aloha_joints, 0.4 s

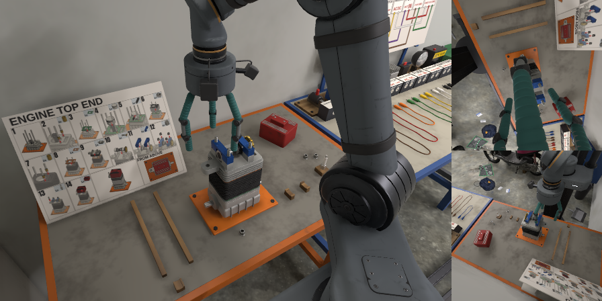R joints 36 -52 17 100 -22 75 -126, 516 -8 262, 0 -1 -100, 87 50 -1, 102. Torso joints 789. Base. Camera 36 242 684, 65 -39 -65, -50 -87 2
[0.637, -0.899, 0.298, 1.740, -0.377, 1.306, -2.194, 0.79, 0.789, 0.000, 0.000, 0.000]

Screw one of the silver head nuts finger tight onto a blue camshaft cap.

[0.638, -0.896, 0.296, 1.738, -0.379, 1.313, -2.200, 0.79, 0.789, 0.000, 0.000, 0.000]
